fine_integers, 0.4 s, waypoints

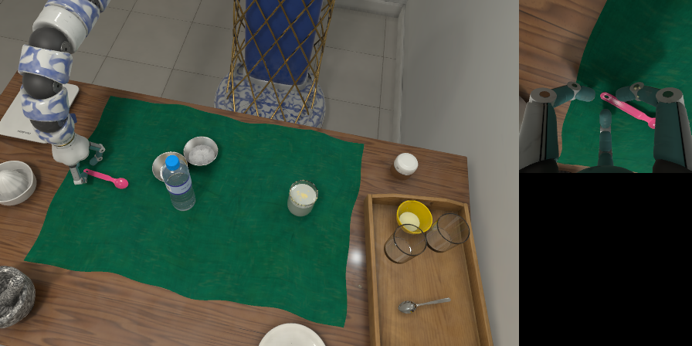R 850 -405 12, 0 0 -100, 15 99 0, 34, tips 0 -25 132, 22 12 132, -21 12 132. Camera 1280 133 986, -47 -6 -88, -20 98 5
85015,-40536,1212,-2431,-31284,-47,3352,0,-2503,13239,2160,1243,13212,-2105,1221,13223

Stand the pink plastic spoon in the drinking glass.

85025,-40502,775,-2336,-31331,-38,3435,0,-2487,13235,2184,1185,13246,-2104,1248,13274
